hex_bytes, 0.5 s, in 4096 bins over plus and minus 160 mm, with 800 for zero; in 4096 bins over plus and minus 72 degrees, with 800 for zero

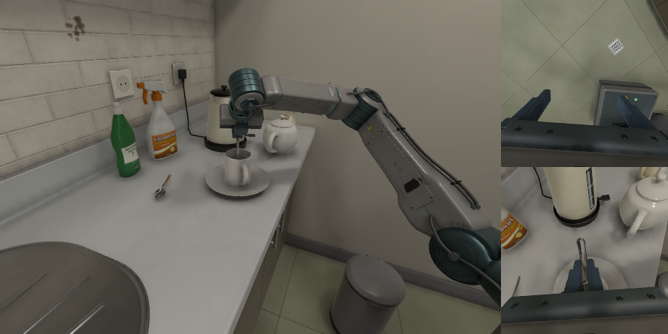R -25 253 674, -10 74 67, 99 1 14, 9. L 345 477 -382, 0 100 0, -39 0 92, 110. Camera 1274, 2 48 88, 100 -5 0

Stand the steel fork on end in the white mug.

8008018018008008008E4800800800800800800000
